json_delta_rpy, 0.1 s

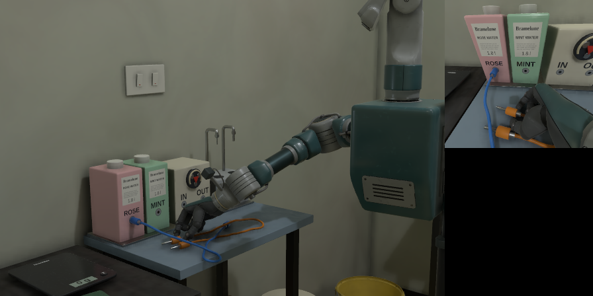R 603 73 13, 17 57 -80, 96 -29 -1, 11, tips 16 28 124, 15 64 125, 6 43 68, -9 40 61, -21 39 55. Base. Camera -348 1140 511, 59 -78 -18, -80 -60 -1

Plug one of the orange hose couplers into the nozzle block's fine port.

{"arm": {"position": {"x": 0.3, "y": 2.2, "z": -0.4}, "grip": 0.07, "thumb": {"thumb_x": 0.0, "thumb_y": 6.8, "thumb_z": -1.9}, "index": {"index_x": 0.7, "index_y": -6.6, "index_z": -1.8}, "middle": {"middle_x": 0.0, "middle_y": 0.0, "middle_z": -1.0}, "ring": {"ring_x": 0.0, "ring_y": 0.0, "ring_z": -1.0}, "little": {"little_x": 0.0, "little_y": 0.0, "little_z": -1.0}}}
